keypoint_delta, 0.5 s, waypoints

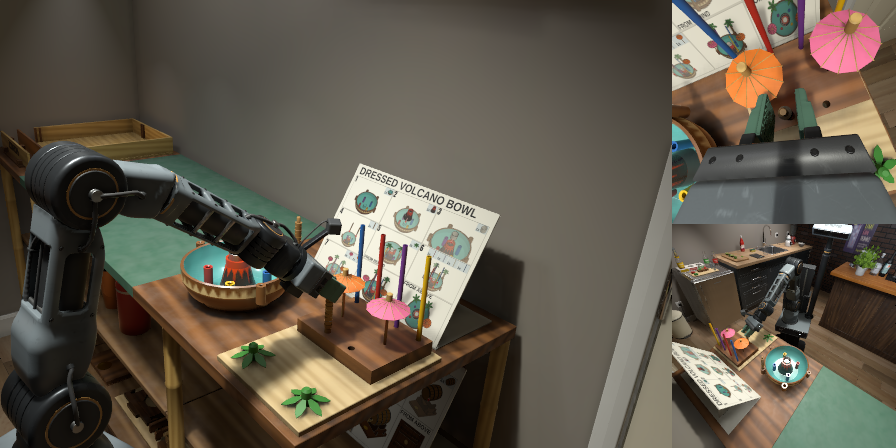R 21 528 990, 69 63 37, 47 0 -88, 28. Base. Camera 668, 2 37 93, 100 -6 0

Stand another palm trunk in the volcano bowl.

R500499500509500484491500518 B500500500
